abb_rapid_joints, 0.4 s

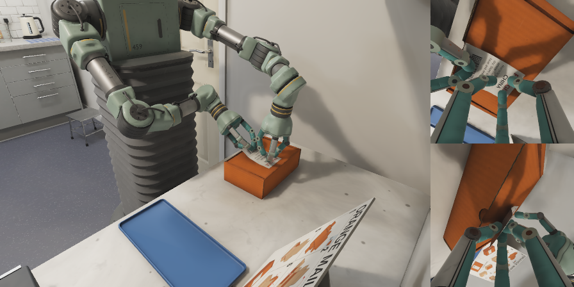R joints 47 -2 -93 96 133 111 -130, 491 135 97, 83 12 -54, 53 8 84, 0, tips 0 -8 147, 5 3 146, -5 3 145. L joints 67 21 -73 67 111 -115 -30, 561 146 95, -14 -2 -99, 36 93 -7, 23, tips 0 19 146, 17 -10 146, -17 -10 146. Torso joints 396. Base. Camera 993 -443 538, -67 56 -49, 65 76 -1
T_ROB_R: MoveAbsJ [46.8,-2.1,-92.5,95.9,133.0,111.5,-129.8], vmax, fine, tool0;
T_ROB_R: g_MoveTo 0.0;
T_ROB_R: Set_thumb [0.0,-8.3,147.2];
T_ROB_R: Set_index [5.0,2.8,145.6];
T_ROB_R: Set_middle [-5.3,2.7,145.5];
T_ROB_L: MoveAbsJ [66.7,20.7,-72.7,66.8,111.0,-115.1,-30.4], vmax, fine, tool0;
T_ROB_L: g_MoveTo 22.9;
T_ROB_L: Set_thumb [0.0,19.4,146.2];
T_ROB_L: Set_index [16.8,-9.5,146.5];
T_ROB_L: Set_middle [-17.0,-9.6,146.4];
Set_torso [395.8];
Set_base [0.0,0.0,0.0];

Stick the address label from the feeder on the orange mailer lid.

T_ROB_R: MoveAbsJ [46.7,-2.0,-92.2,95.6,133.7,110.9,-129.7], vmax, fine, tool0;
T_ROB_R: g_MoveTo 10.6;
T_ROB_R: Set_thumb [0.0,9.9,136.4];
T_ROB_R: Set_index [-13.2,-7.2,132.2];
T_ROB_R: Set_middle [13.0,-7.2,132.0];
T_ROB_L: MoveAbsJ [65.4,20.0,-72.3,64.9,108.9,-113.5,-32.4], vmax, fine, tool0;
T_ROB_L: g_MoveTo 23.4;
T_ROB_L: Set_thumb [0.0,19.5,146.2];
T_ROB_L: Set_index [17.2,-9.7,146.5];
T_ROB_L: Set_middle [-17.3,-9.7,146.5];
Set_base [0.0,0.1,0.0];
